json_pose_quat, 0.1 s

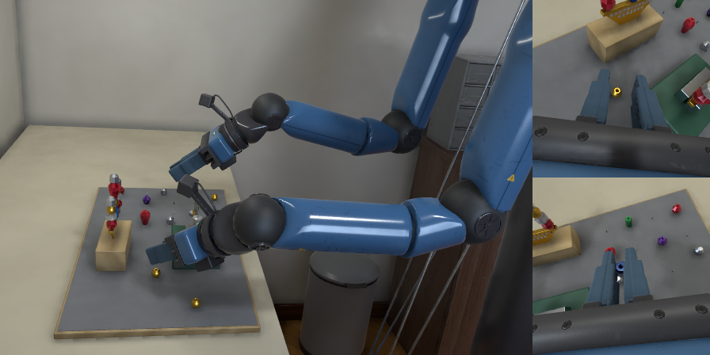R 620 -67 122, 78 5 -62, 6 -100 0, 12. L 606 164 68, 68 -49 -54, -58 -82 0, 28. Camera 474 943 514, -3 -93 -36, -100 0 9
{"right": {"position": [0.620, -0.067, 0.122], "rotation": [0.013, -0.899, -0.028, -0.436], "gripper": 0.012}, "left": {"position": [0.606, 0.164, 0.068], "rotation": [0.146, 0.838, -0.266, 0.454], "gripper": 0.028}}

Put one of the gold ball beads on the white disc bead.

{"right": {"position": [0.591, -0.028, 0.142], "rotation": [0.024, -0.898, -0.051, -0.436], "gripper": 0.000}, "left": {"position": [0.607, 0.165, 0.067], "rotation": [0.144, 0.838, -0.265, 0.454]}}
